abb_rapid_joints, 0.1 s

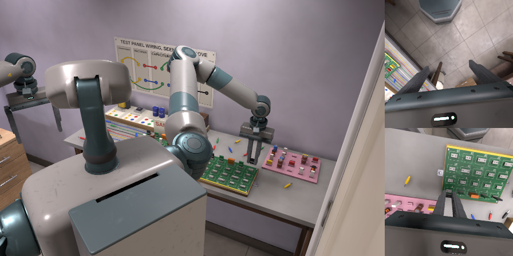R joints 111 28 102 117 82 63 102, 205 -681 72, 0 1 -100, 89 45 0, 19. L joints 104 17 -87 86 -77 97 -110, 623 28 254, 0 0 -100, 0 100 0, 128. Torso joints 647. Base. Camera -440 150 837, 68 -53 -51, -61 -80 2
T_ROB_R: MoveAbsJ [111.0,27.7,102.3,117.2,82.4,62.5,102.0], vmax, fine, tool0;
T_ROB_R: g_MoveTo 18.6;
T_ROB_L: MoveAbsJ [104.0,16.8,-87.5,86.0,-77.1,97.3,-109.7], vmax, fine, tool0;
T_ROB_L: g_MoveTo 128.0;
Set_torso [646.9];
Set_base [0.0,0.0,0.0];

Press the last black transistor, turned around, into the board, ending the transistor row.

T_ROB_R: MoveAbsJ [109.8,28.6,104.5,117.1,84.5,61.4,100.9], vmax, fine, tool0;
T_ROB_R: g_MoveTo 0.0;
T_ROB_L: MoveAbsJ [103.9,16.9,-87.5,86.1,-77.1,97.3,-109.7], vmax, fine, tool0;
